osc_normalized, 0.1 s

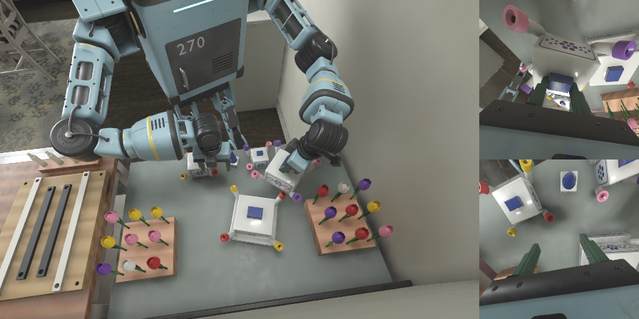R 374 -150 159, -1 0 -100, 52 85 -1, 77. L 516 40 218, -33 -15 -93, 43 -90 -1, 41. Base. Camera 772 -265 853, -47 25 -85, 52 86 -3

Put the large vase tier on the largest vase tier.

[-0.143, -0.028, -0.018, 0.000, -0.005, 0.037, -0.40, 0.010, -0.040, 0.012, 0.003, 0.000, 0.114, 0.98, 0.000, 0.000, 0.000]
